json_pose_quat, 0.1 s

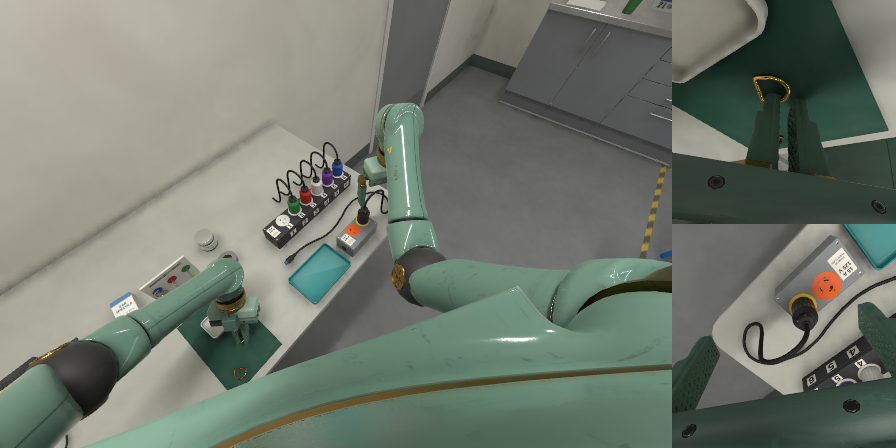R 473 -281 239, 0 0 -100, 0 100 0, 110. L 304 163 21, -44 11 -89, -24 -97 0, 8. Base. Camera 88 -23 773, 53 -18 -83, -32 -95 0
{"right": {"position": [0.473, -0.281, 0.239], "rotation": [0.000, 0.000, -1.000, 0.000], "gripper": 0.110}, "left": {"position": [0.304, 0.163, 0.021], "rotation": [0.028, -0.965, 0.119, 0.231], "gripper": 0.008}, "base": [0.000, 0.000, 0.000]}

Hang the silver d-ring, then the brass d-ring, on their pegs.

{"left": {"position": [0.304, 0.163, 0.017], "gripper": 0.009}}
